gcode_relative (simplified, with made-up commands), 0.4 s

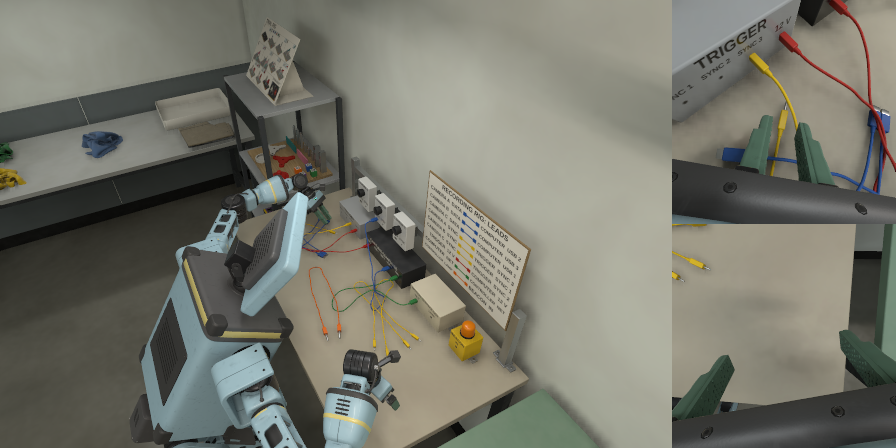R 385 -371 148, 33 9 -94, 26 -97 0, 110. L 629 496 68, 37 -52 -77, -82 -58 0, 25. Base. Camera 12 -962 1310, 32 71 -63, 89 -44 -4

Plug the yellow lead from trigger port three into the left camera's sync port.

T2 G91 G1 X-0.9 Y1.0 Z-2.6 A-0.3 B-0.1 C-0.6 S24.7
